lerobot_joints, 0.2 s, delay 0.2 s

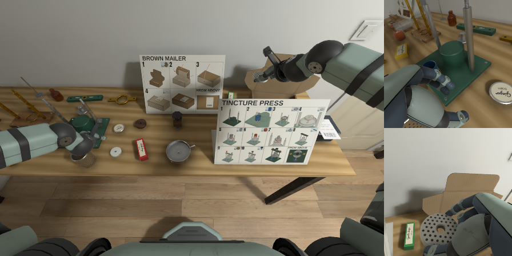R joints 122 46 61 91 51 17 10, 655 -268 305, 42 43 -80, 71 -71 -1, 36, tips 13 5 104, 13 71 105, 5 38 53, -8 36 47. L joints 114 64 38 111 46 44 34, 508 404 99, 50 -22 -84, -28 -96 8, 38, tips 13 -15 104, 20 -66 105, 5 -65 105, -8 -34 54. Torso joints 818. Base. Head 0 54. Camera 128 1 692, 59 0 -81, 0 -100 0
{"right_j1.pos": 121.7, "right_j2.pos": 46.3, "right_j3.pos": 61.0, "right_j4.pos": 91.1, "right_j5.pos": 51.2, "right_j6.pos": 16.7, "right_j7.pos": 9.7, "right_grip.pos": 45, "right_thumb_x.pos": 12.9, "right_thumb_y.pos": 5.5, "right_thumb_z.pos": 104.3, "right_index_x.pos": 12.9, "right_index_y.pos": 71.2, "right_index_z.pos": 105.2, "right_middle_x.pos": 5.3, "right_middle_y.pos": 37.8, "right_middle_z.pos": 52.6, "right_ring_x.pos": -8.4, "right_ring_y.pos": 35.8, "right_ring_z.pos": 46.8, "left_j1.pos": 113.9, "left_j2.pos": 63.8, "left_j3.pos": 37.9, "left_j4.pos": 111.3, "left_j5.pos": 46.2, "left_j6.pos": 43.6, "left_j7.pos": 33.7, "left_grip.pos": 47, "left_thumb_x.pos": 13.1, "left_thumb_y.pos": -15.2, "left_thumb_z.pos": 104.4, "left_index_x.pos": 19.9, "left_index_y.pos": -66.0, "left_index_z.pos": 105.5, "left_middle_x.pos": 5.5, "left_middle_y.pos": -65.1, "left_middle_z.pos": 105.4, "left_ring_x.pos": -8.4, "left_ring_y.pos": -33.7, "left_ring_z.pos": 54.2, "t1.pos": 818.2, "forward.pos": 0.0, "left.pos": 0.0, "turn_left.pos": 0.0, "pan.pos": 0.0, "tilt.pos": 54.0}

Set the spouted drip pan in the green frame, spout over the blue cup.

{"right_j1.pos": 121.8, "right_j2.pos": 46.3, "right_j3.pos": 61.1, "right_j4.pos": 91.2, "right_j5.pos": 51.2, "right_j6.pos": 16.7, "right_j7.pos": 9.7, "right_grip.pos": 26, "right_thumb_x.pos": 13.7, "right_thumb_y.pos": 17.1, "right_thumb_z.pos": 103.7, "right_index_x.pos": 13.6, "right_index_y.pos": 60.0, "right_index_z.pos": 104.4, "right_middle_x.pos": 5.3, "right_middle_y.pos": 37.8, "right_middle_z.pos": 52.5, "right_ring_x.pos": -8.4, "right_ring_y.pos": 35.8, "right_ring_z.pos": 46.7, "left_j1.pos": 107.0, "left_j2.pos": 45.5, "left_j3.pos": 46.1, "left_j4.pos": 115.9, "left_j5.pos": 65.0, "left_j6.pos": 41.2, "left_j7.pos": 63.7, "left_grip.pos": 49, "left_thumb_x.pos": 13.0, "left_thumb_y.pos": -13.3, "left_thumb_z.pos": 104.4, "left_index_x.pos": 19.9, "left_index_y.pos": -65.7, "left_index_z.pos": 105.6, "left_middle_x.pos": 5.5, "left_middle_y.pos": -65.4, "left_middle_z.pos": 105.4, "left_ring_x.pos": -8.4, "left_ring_y.pos": -33.6, "left_ring_z.pos": 56.2, "t1.pos": 818.1, "forward.pos": -0.1, "left.pos": 0.1, "turn_left.pos": 0.0, "pan.pos": 0.1, "tilt.pos": 53.8}
